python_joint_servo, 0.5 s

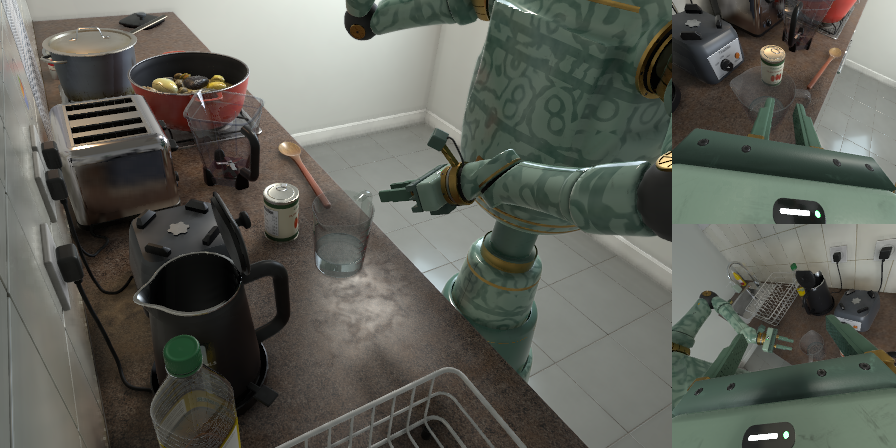R joints 52 45 5 136 -117 110 -5, 344 -186 1442, 47 77 -43, 75 -61 -27, 110. L joints 88 41 -126 132 -2 -41 -81, 358 20 1109, 44 -74 -51, -87 -48 -5, 27. Torso joints 505. Camera 741 645 1588, -32 -72 -61, -93 36 6
right.servo_j([0.911, 0.791, 0.080, 2.368, -2.040, 1.926, -0.096])
right.gripper.move(0.110)
left.servo_j([1.537, 0.711, -2.205, 2.301, -0.035, -0.715, -1.415])
left.gripper.move(0.027)
torso.move(0.505)

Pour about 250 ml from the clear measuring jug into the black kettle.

right.servo_j([0.912, 0.791, 0.080, 2.368, -2.039, 1.926, -0.095])
left.servo_j([1.433, 0.385, -2.106, 2.295, 0.354, -1.200, -1.293])
